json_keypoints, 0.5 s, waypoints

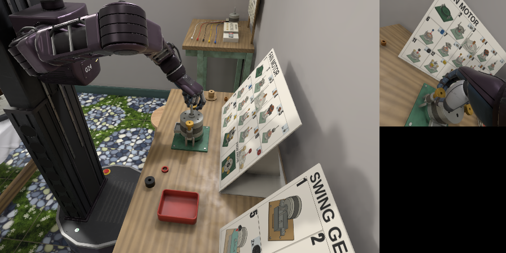R 472 -30 109, 0 0 -100, 98 -21 0, 17, tips 12 25 104, 21 53 105, 6 56 105, -8 36 47, -19 35 43. Base. Camera 542 -719 578, -9 77 -63, 99 12 0
{"arm": {"points": [471.3, -30.5, 228.9, 453.3, -26.0, 108.9, 489.8, -33.9, 109.0], "thumb": [12.1, 24.7, 103.9], "index": [20.7, 53.4, 104.7], "middle": [6.1, 55.9, 105.2], "ring": [-8.4, 35.9, 47.3], "little": [-18.6, 35.3, 42.9]}, "base": [0.0, 0.0, 0.000]}

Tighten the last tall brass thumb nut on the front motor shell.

{"arm": {"points": [471.7, -32.2, 228.7, 448.8, -39.7, 108.8, 493.8, -25.6, 108.6], "thumb": [12.0, 19.7, 103.9], "index": [20.8, 58.3, 104.7], "middle": [6.1, 59.9, 105.2], "ring": [-8.5, 35.3, 47.4], "little": [-18.0, 34.6, 43.5]}}
